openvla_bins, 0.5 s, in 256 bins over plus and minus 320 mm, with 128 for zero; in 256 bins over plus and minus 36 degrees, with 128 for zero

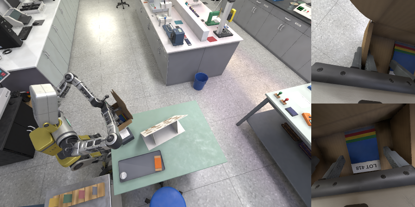R -338 136 1214, 22 38 90, 65 63 -43, 101. L -418 41 1280, 38 24 89, 65 62 -44, 9. Base. Camera 1241, -1 -55 -83

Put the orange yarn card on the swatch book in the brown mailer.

135 128 91 128 149 159 225 128 128 128 128 128 128 0 128 128 128
